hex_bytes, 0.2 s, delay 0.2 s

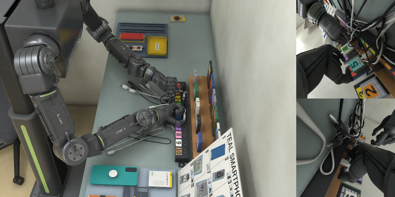R 155 1065 949, 92 34 -18, 21 -6 98, 12, tips 14 22 91, 14 56 91, 5 37 62, -8 34 56, -18 33 49. L 135 1003 1078, 98 14 12, -12 0 99, 12, tips 14 -22 91, 14 -57 91, 6 -36 62, -8 -34 56, -18 -33 50. Base. Camera 1109, 0 71 71, 100 0 0

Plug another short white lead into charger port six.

7D88018027C28057B6D3F8008008008008008008008008008008008008008008008017FC801800800800D80800800800800800800800800800800800800800800800800800800
